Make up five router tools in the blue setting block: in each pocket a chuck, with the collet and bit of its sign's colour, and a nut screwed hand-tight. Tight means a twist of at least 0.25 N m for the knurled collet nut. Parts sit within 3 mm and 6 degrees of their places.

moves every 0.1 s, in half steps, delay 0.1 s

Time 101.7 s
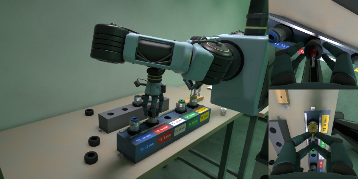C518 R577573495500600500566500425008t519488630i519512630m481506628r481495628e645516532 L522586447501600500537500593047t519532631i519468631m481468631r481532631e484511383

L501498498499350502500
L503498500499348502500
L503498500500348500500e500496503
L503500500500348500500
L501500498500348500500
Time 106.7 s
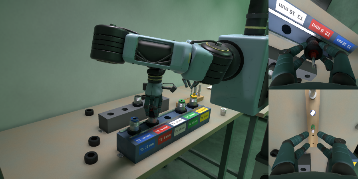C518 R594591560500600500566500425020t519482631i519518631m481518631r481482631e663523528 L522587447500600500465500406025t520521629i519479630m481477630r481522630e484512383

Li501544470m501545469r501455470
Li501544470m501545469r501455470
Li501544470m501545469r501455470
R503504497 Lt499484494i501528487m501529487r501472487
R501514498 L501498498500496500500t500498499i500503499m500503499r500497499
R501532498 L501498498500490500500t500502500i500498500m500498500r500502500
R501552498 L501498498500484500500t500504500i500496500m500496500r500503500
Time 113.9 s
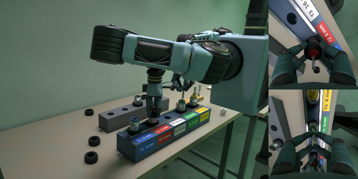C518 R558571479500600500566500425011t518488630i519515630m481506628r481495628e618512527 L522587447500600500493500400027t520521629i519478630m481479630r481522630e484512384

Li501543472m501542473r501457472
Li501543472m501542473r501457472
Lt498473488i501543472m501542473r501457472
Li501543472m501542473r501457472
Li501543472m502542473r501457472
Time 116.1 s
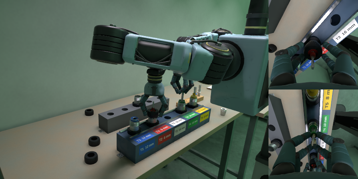C518 R558573478500600500566500425011t518488630i519514630m481506628r481495628e617513527 L522587447500600500600500507048t519532631i519468631m481468631r481532631e484512383

L503498500500348500500
L503498500500348500500e502494504
L503498500499350502500
L503498500499350502500
L503498500499350502500
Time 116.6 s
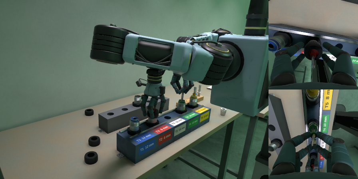C518 R558573478500600500566500425011t518488630i519514630m481506628r481495628e617513527 L522587447501600500555500583048t519532631i519468631m481468631r481532631e484512383

L503500500500348500500
L501500498500348500500e500500500
L503500497500348500500
L503498497500350500500
L503498500499350502500
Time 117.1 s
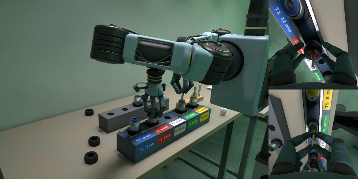C518 R558573478500600500566500425011t518488630i519514630m481506628r481495628e617513527 L522587447501600500450500587048t519532631i519468631m481468631r481532631e484512383

L503498500499350502500e499500504
L503500500500348500500
L501500498500348500500e502498504
L501500498500348500500t500489500i500511500m500511500r500489500
L501498498500350500500t500492498i500511498m500511498r500489498
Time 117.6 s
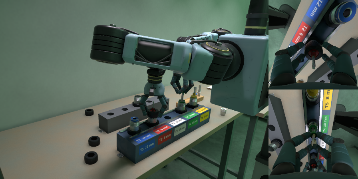C518 R558573478500600500566500425011t518488630i519514630m481506628r481495628e617513527 L522587447500600500400500504047t519532631i519468631m481468631r481532631e484512383

L503498500500370500500t500497500i500503500m500503500r500497500e502494504
L503498500500412500500t500495500i500501500m500501500r500500499
Lt500486496i500519494m500520494r500480494
L503498500500482500500t500473489i500538482m500538482r500461482
Lt499473487i500540478m500541478r500460479
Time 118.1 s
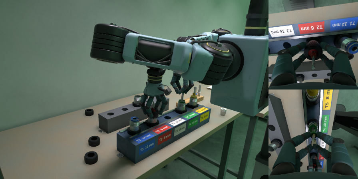C518 R558573478500600500566500425011t518488630i519514630m481506628r481495628e617513527 L522587447500600500419500442031t519523631i519476631m481475631r481525630e484511383

L503498500t499477490i500536481m500538480r500463481
Lt499477490i500536480m500538480r500463480
Li500537480m500539479
Lt499476489i500538479m500539478r500462479
R504500501 Lt499473487i500541475m500543474r500458475
L503496500i500542474m500543473r500457473
Lt498472486i500542473m500544472
Li500543473r500456472
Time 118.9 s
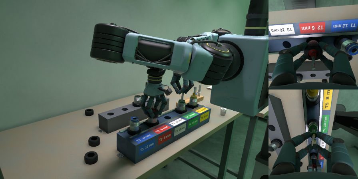C518 R558573479500600500566500425011t518488630i519514630m481506628r481495628e617514527 L522587447500600500420500440025t520520630i519479630m481478630r481522630e484511384

Li500543472m500544471
R503498500 Lr500456471
hold
R503500500 L503496500500504500500
R503510500 L503496500500540500500
R503524500 L503496500500584500500
R503536500 L503496500500622500500
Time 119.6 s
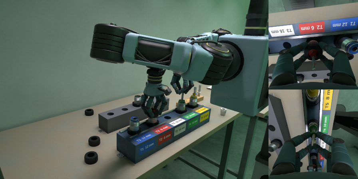C518 R558574479500600500566500425011t518488630i519514630m481506628r481495628e617514527 L522587447500600500415500447025t520521630i519479630m481478630r481522630e484511384

R503544500 L503496500500642500500
R503540500 L503496500500650500500e500498503
R503534500t500511496i501480491m500488494r500512494 L503496500500652500500
Rt500504498i500492497m500495498r500504498 L504496501499652502500
R503510500500502500500t500499500i500501500m500501500r500499500 L504496501502652501500
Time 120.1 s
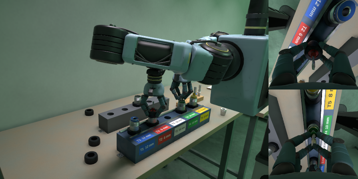C518 R558581479500600500566500425011t518487631i519514630m481506628r481495628e616517527 L522587447501600500407501537025t520521630i519479630m481478630r481522630e484512383

Rt500497500i500503500m500503500r500497500 L504496501502652501500e502494504
R504498501500500500500t500497500i500504500m500504500r500497500 L503498500500654500500
R504482501500498500500 L503498500500654500500
R504462501i500501500m500503501r500495501 L503496500500652500500
R503428500t500499500i500499500m500505501r500493501e505460497 L504496498500652500500
